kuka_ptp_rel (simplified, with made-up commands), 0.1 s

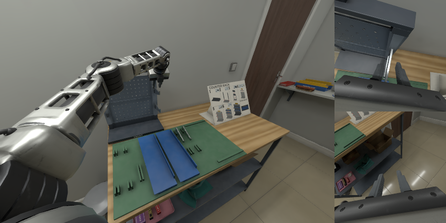R joints 23 108 -59 120 141 -7 123, 392 -394 125, 67 32 -67, 42 -91 0, 35. L joints 106 38 -100 41 -110 81 59, 634 495 308, 30 45 -84, 83 -55 0, 30. Torso joints 467. Base. Head 35 30. Camera 114 52 515, 71 50 -50, 57 -82 0

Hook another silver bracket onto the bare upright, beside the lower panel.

R: PTP_REL {A1 -0.04, A2 -0.01, A3 0.05, A4 -0.02, A5 -0.01, A6 -0.01, A7 0.02}
L: PTP_REL {A1 0.44, A2 -0.55, A3 -0.31, A4 0.91, A5 -0.81, A6 0.18, A7 1.20}
